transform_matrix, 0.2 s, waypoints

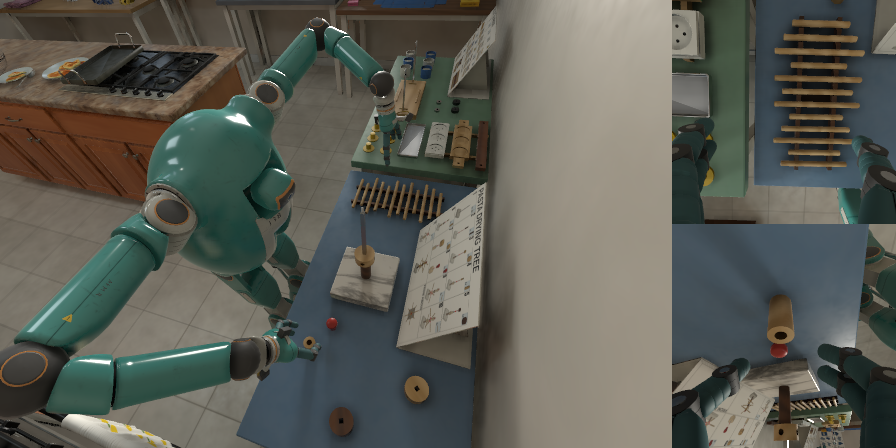R 306 -290 104, 18 53 -83, -95 31 -1, 64, tips 0 -42 146, 12 40 146, -12 40 146. L 386 399 192, 17 0 -99, -1 -100 0, 126, tips 0 75 145, 12 -74 147, -12 -74 147. Base. Camera 549 -513 902, -27 58 -77, 95 31 -10
right matrix: -0.254 -0.951 0.178 0.306 -0.789 0.310 0.531 -0.290 -0.559 -0.005 -0.829 0.104; gripper: 0.064; thumb: 0.000 -0.042 0.146; index: 0.012 0.040 0.146; middle: -0.012 0.040 0.146
left matrix: 0.985 -0.012 0.171 0.386 -0.012 -1.000 -0.002 0.399 0.171 0.000 -0.985 0.192; gripper: 0.126; thumb: 0.000 0.075 0.145; index: 0.012 -0.074 0.147; middle: -0.012 -0.074 0.147
base: 0.000 0.000 0.000

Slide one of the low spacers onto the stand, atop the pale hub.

right matrix: -0.253 -0.952 0.174 0.308 -0.791 0.307 0.530 -0.288 -0.558 -0.003 -0.830 0.096; gripper: 0.065; thumb: 0.000 -0.041 0.146
left matrix: 0.985 -0.012 0.170 0.387 -0.012 -1.000 -0.002 0.399 0.170 0.000 -0.986 0.192
